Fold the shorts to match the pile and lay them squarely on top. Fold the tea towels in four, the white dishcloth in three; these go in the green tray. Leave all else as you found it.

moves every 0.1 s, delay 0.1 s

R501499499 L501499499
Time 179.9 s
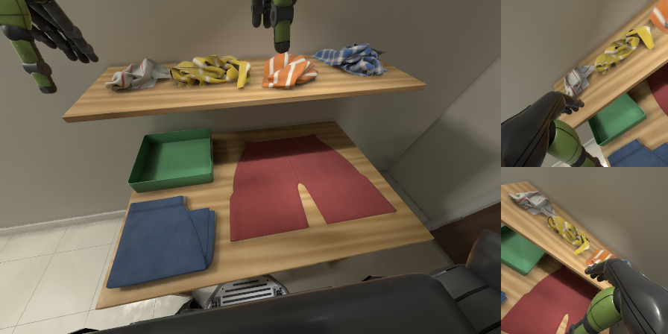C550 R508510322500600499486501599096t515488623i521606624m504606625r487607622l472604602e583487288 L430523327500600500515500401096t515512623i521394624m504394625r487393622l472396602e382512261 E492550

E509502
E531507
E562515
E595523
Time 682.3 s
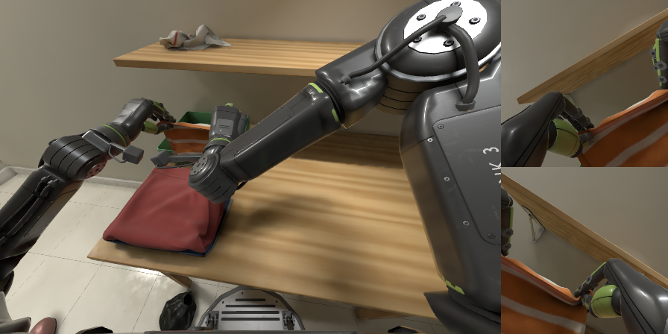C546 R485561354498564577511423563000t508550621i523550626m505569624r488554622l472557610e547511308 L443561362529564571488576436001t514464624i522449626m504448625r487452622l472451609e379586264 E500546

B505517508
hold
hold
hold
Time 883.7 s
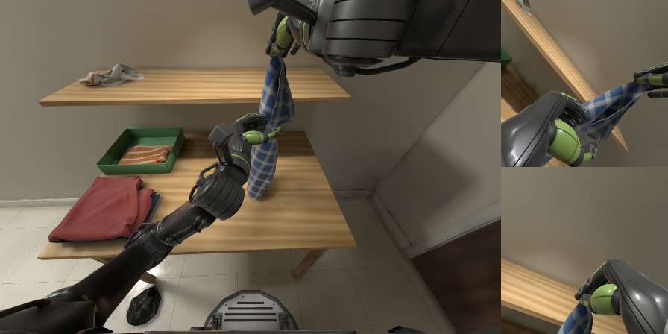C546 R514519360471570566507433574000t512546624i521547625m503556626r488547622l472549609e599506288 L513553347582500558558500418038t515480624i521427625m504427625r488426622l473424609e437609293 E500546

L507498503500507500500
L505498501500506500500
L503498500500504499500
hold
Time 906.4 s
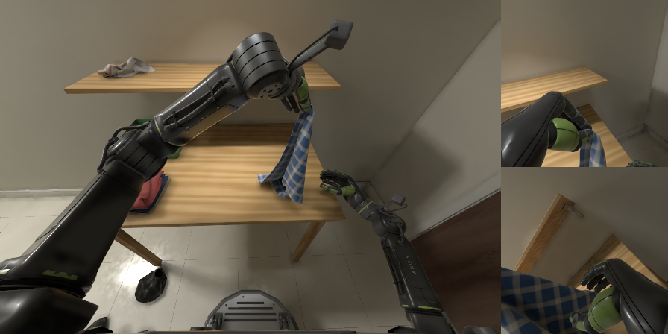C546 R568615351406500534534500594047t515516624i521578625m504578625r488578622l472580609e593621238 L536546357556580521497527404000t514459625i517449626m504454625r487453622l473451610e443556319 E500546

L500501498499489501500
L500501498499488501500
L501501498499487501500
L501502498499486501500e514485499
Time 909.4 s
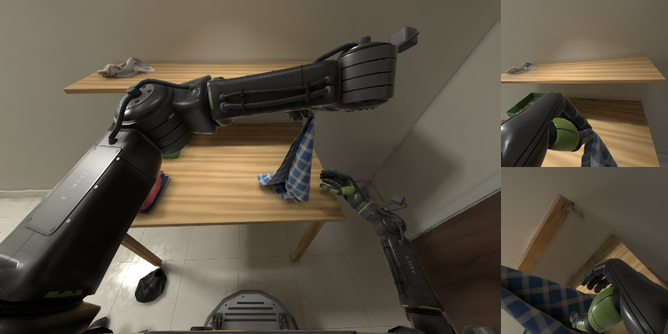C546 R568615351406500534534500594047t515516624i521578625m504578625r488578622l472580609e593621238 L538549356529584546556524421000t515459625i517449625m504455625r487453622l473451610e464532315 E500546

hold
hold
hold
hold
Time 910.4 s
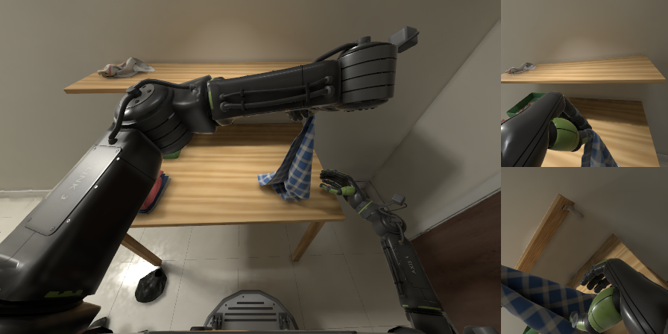C546 R568615351406500534534500594047t515516624i521578625m504578625r488578622l472580609e593621238 L538549356529584546556524421000t515459625i517449625m504455625r487453622l473451610e464532315 E500546

R499499503e495502505 L493480504503509497500e479481498
R499500503e493503505 L494480504503509497500e480484498
R500500503e495502505 L494479505503510497500e480489499
R500501503e496502505 L494478505503510496500e479495500
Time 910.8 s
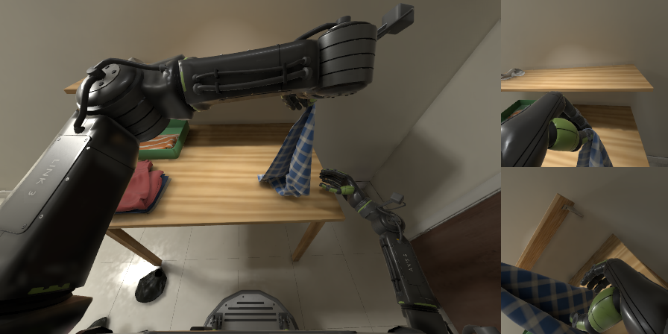C546 R568616353406500534534500594047t515516624i521578625m504578625r488578622l472580609e591622240 L537541359539580545545526415000t515459625i517449625m504455625r487453622l473451610e452524314 E500546

R500501503e495503506 L494476505503511496500
R500500504e494503506 L493474505504512496500
R499500504e494502507 L492472505504512495500
R499501504e493503507 L492471506504512495500
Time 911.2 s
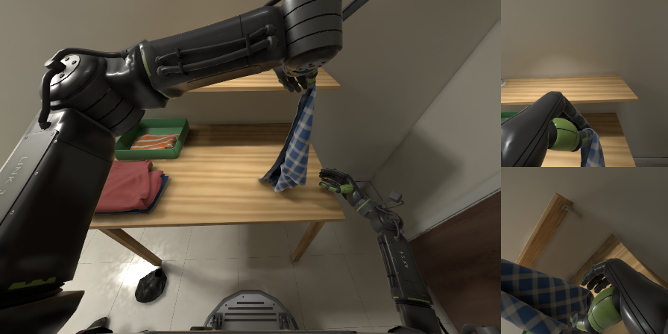C546 R569617355406500534534500594047t515516624i521578625m504578625r488578622l472580609e588623243 L535530362551575541531528409000t515459625i517449626m504454625r487453622l473451610e443523314 E500546

R499502504e493503507 L492471506504511495500
R499501504e492503507 L492470505504511495500
R498501504e491503507 L492468505503510495500
R496502503e490503507 L492469505503508495500
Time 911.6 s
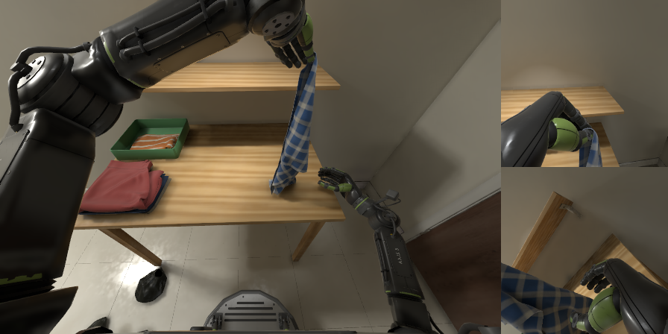C546 R569618357406500534534500594047t515516624i521578625m504578625r488578622l472580609e585624246 L532517364563569535517532407000t515459625i517449626m504454625r487453622l473451610e436523314 E500546

R494502504e489503507 L492469504503507495500
R494502504e489503507 L492471503502507496500
R493502503e488504507 L492471503502507496500
R493501503e488504507 L493472503503506496500
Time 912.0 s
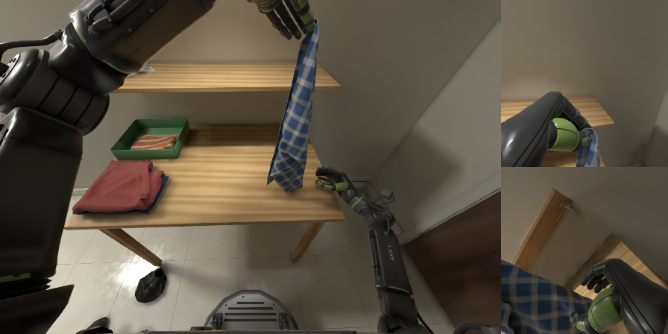C546 R567620359406500534534500594047t515516624i521578625m504578625r488578622l472580609e580626249 L530505367571564530509534406000t515459625i517449626m504454625r487453622l473451610e433522313 E500546

R493501503e487503507 L493474503503506496500
R493501503e484503508 L493474502502506496500
R493501503e478504510 L494475502502505496500
R493501502e474504512 L495478502502504497500
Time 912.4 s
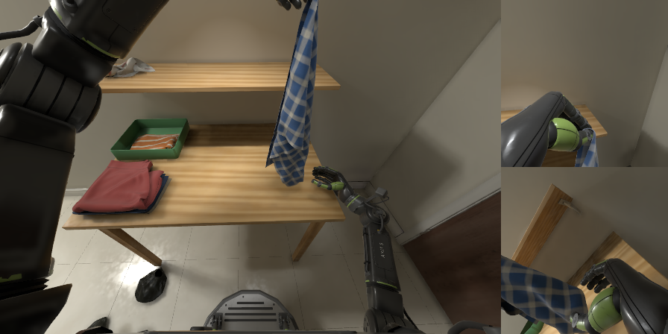C546 R564621361406500534534500594047t515516624i521578625m504578625r488578622l472580609e572627252 L527493368577559525502536407000t515459625i517449626m504454625r487453622l473451610e433520312 E500546

R495501500e482502508 L496486500501503498500
hold
hold
hold
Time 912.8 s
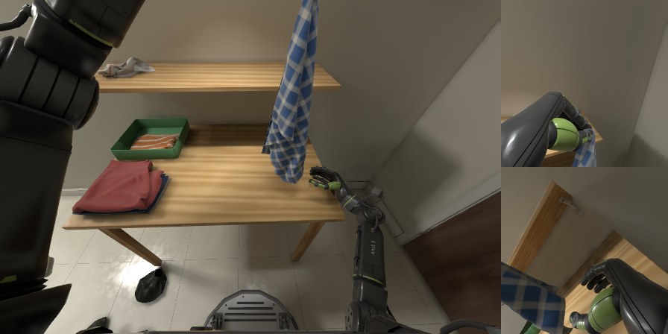C546 R563621361406500535535500594047t515516624i521578625m504578625r488578622l472580609e568628254 L527488369579557523500537407000t515459625i517449626m504454625r487453622l473451610e434519312 E500546

R499498499
hold
hold
hold
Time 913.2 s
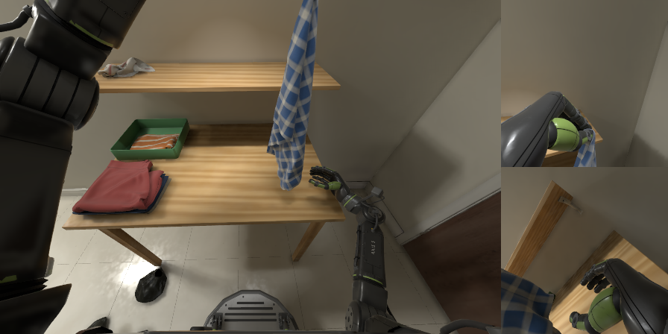C546 R563621361406500535535500594047t515516624i521578625m504578625r488578622l472580609e568628254 L527489369579557523500537407000t515459625i517449626m504454625r487453622l473451610e433520312 E500546

hold
hold
hold
hold
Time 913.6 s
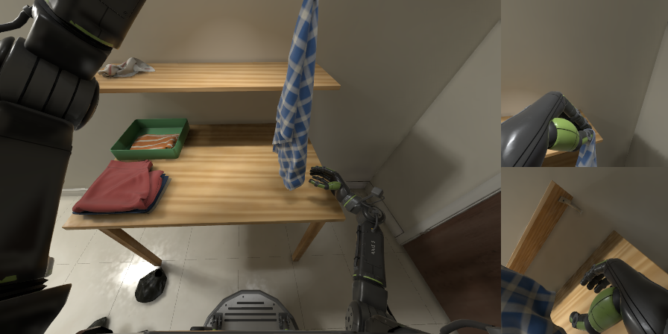C546 R563621361406500535535500594047t515516624i521578625m504578625r488578622l472580609e568628254 L527489369579557523500537407000t515459625i517449626m504454625r487453622l473451610e433520312 E500546

hold
hold
hold
hold
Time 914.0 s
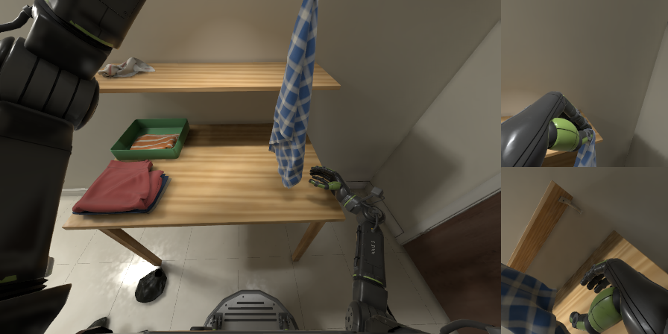C546 R563621361406500535535500594047t515516624i521578625m504578625r488578622l472580609e568628254 L527489369579557523500537407000t515459625i517449626m504454625r487453622l473451610e433520312 E500546

hold
hold
hold
hold
